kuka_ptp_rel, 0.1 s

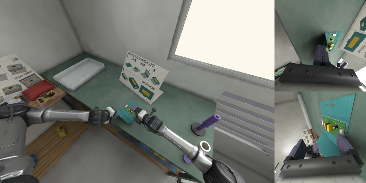R joints 56 11 -85 89 -131 19 98, 491 190 65, 25 90 -36, -8 -35 -93, 89. L joints 44 74 -75 132 -152 53 150, 423 302 53, 60 -16 -79, 76 -20 62, 0. Torso joints 330. Base. Head 27 50. Camera 229 35 656, 57 29 -77, 45 -89 0

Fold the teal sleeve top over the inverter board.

R: PTP_REL {A1 0.08, A2 0.01, A3 -0.06, A4 -0.03, A5 0.11, A6 -0.06, A7 -0.04}
R: GRIP(94.0)
L: PTP_REL {A1 2.04, A2 -1.28, A3 -1.12, A4 -1.42, A5 0.79, A6 0.05, A7 -0.40}
L: GRIP(5.0)
